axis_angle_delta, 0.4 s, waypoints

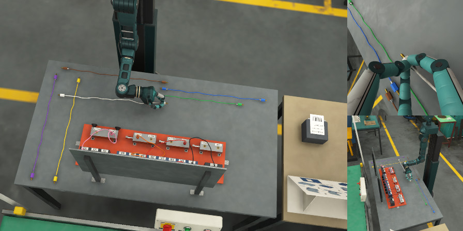R 308 211 49, -6 70 -71, 7 -71 -70, 1, tips 0 2 146, 11 7 152, -10 6 152. Base. Camera 1169 254 1927, -39 1 -92, -11 99 6

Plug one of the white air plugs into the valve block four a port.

position: 6.9 -7.6 9.3; rotation: -0.91 -0.40 0.11 24.9; gripper: 2.1; thumb: 0.0 1.2 -0.9; index: -2.9 -1.7 -2.3; middle: 3.0 -1.7 -2.4
base: 0.0 0.0 0.0
